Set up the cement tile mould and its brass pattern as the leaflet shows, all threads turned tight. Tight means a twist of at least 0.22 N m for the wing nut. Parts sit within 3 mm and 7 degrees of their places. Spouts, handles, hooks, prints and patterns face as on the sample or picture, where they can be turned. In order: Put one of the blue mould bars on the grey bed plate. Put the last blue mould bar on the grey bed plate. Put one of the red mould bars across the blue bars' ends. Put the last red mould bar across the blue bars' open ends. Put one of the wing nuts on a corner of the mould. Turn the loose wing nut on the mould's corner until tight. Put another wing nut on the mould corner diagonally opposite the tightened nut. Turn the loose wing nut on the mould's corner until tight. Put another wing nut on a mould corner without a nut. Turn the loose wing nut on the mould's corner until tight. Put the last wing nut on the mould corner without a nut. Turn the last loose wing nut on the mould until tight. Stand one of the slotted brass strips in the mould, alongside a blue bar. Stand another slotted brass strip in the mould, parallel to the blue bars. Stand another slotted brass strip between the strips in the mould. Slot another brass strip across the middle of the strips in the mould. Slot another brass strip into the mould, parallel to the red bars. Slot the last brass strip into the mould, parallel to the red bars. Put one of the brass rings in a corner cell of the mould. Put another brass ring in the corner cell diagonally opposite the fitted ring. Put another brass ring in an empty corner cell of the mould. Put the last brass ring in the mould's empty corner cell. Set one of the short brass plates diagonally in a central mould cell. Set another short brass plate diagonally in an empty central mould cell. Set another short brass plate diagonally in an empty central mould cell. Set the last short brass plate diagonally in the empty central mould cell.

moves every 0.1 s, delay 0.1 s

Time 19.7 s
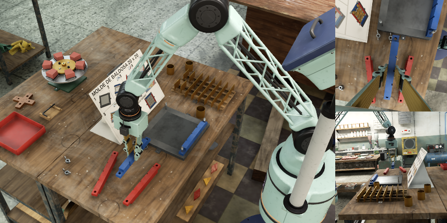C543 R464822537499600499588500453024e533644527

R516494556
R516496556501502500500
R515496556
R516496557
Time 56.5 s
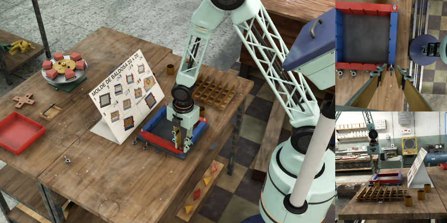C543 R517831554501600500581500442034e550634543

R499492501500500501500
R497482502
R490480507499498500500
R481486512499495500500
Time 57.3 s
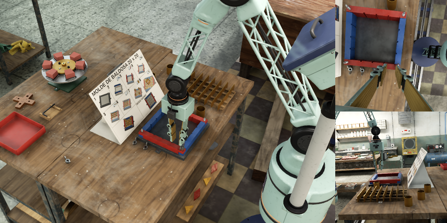C543 R511823558500600500584500446034e555630543

hold
hold
hold
hold
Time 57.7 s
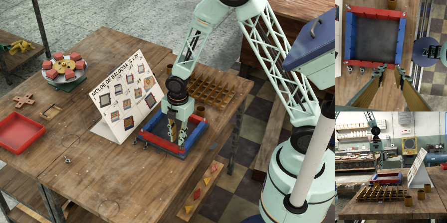C543 R511824558500600500584500446021e555631543

hold
hold
R501507501500495500500
R502515503500489500500
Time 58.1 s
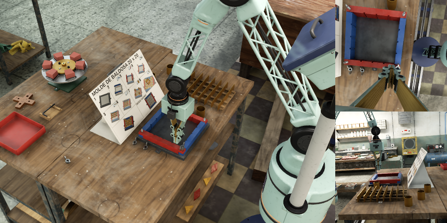C543 R511824558500600500584500447000e554631544

R511516507500485500500
R522509510500485500500
R529501503500485501500
R529500492501484500500
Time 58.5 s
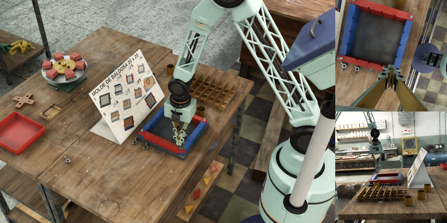C543 R517829561500600500594500465000e554632548

R522500478501484500500
R510500470501484499500
R494500470500484499500
R482500474499484499500
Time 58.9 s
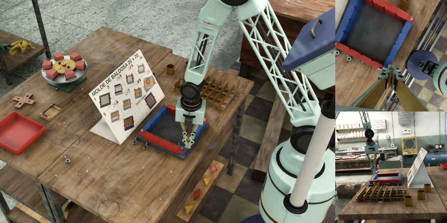C543 R524829554499600501599501484000e555630543

R473500487499485499500
R468501498499485499500
R471500513499485500500
R479501524499484501500
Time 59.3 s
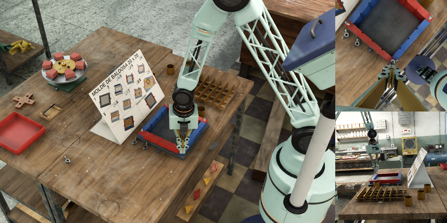C543 R514829548501600501600499509000e550633538

R494500531499484502500
R507500531499484501500
R522500522500485501500
R530502512501485501500
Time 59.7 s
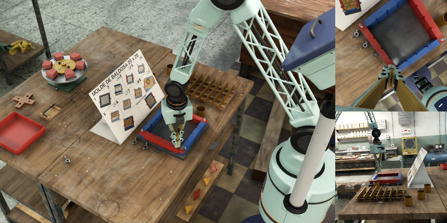C543 R513828559501600499595500531000e552633547

R531500497502485501500
R528499484501484499500
R516500473501484498500
R504500468501484499500
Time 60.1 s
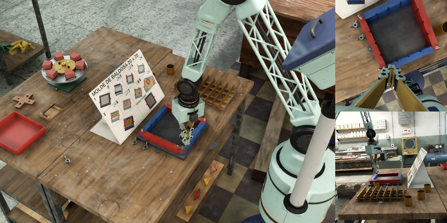C543 R524829557499600500586501551000e555631545

R488500472500484499500
R476500480499484499500
R469500493499484499500
R469500506499485500500
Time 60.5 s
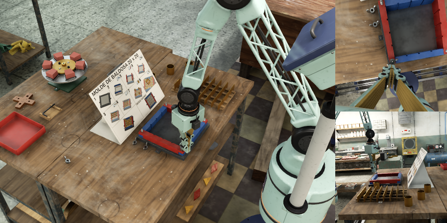C543 R520829548500600501574499567000e553631538

R477501520499485501500
R486500529499485501500
R502500530499484501500
R515500528500485501500
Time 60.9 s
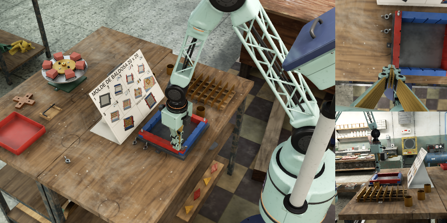C543 R511829554501600500557499582000e550634542

R526500517501485501500
R532499505501484501500
R529500489501484500500
R523500478501484499500
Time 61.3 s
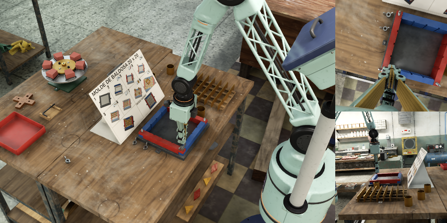C543 R520829561499600499535501594000e555631548

R508500470501484499500
R496500468501485499500
R483500475500485499500
R472500485499484499500
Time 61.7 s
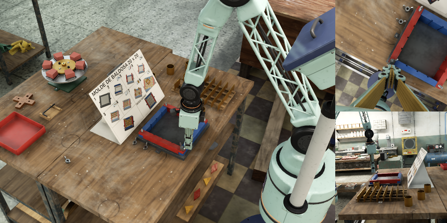C543 R523829549499600501514499599000e553631539

R469500501499484499500
R470501513499484500500
R482501525499485501500
R494500531499485502500
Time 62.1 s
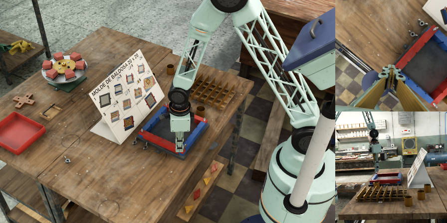C543 R512829549501600501493499600000e550633539

R507499529500485502500
R520500524500484501500
R529500510501484501500
R533500498501484501500
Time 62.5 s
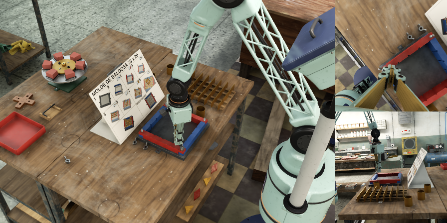C543 R515829561500600499469501595000e553633548

R527500482502485500500
R517500473501485499500
R502500469500484498500
R488499473500484498500
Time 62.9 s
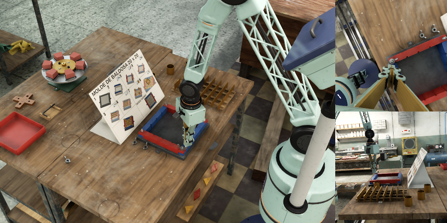C543 R525829554499600500449499586000e555630542

R486496483499484499500
R492491492499484499540
R497488504499485500540
R494489510499485500540
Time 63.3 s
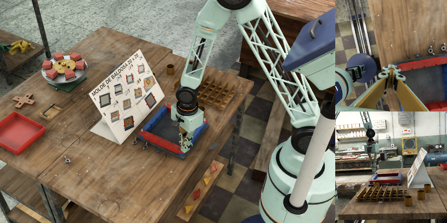C543 R521826548500600501430499572004e556629538

R493495514499487500533
R493499514499490500500
R495505510500495500500
R497510505
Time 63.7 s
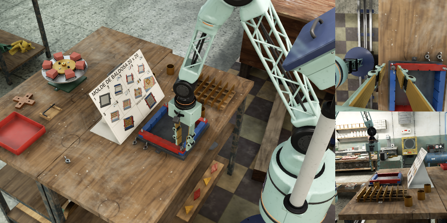C543 R518824553500600499419501559044e556629542

R499515501
R500517501
R501513500
R500508500
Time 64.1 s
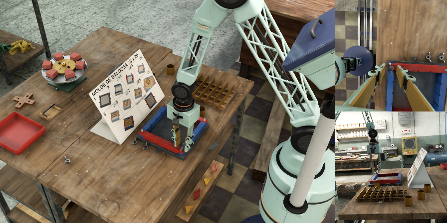C543 R517831554500600500419500559044e550634544

hold
R500501500
hold
R500500500500499500465
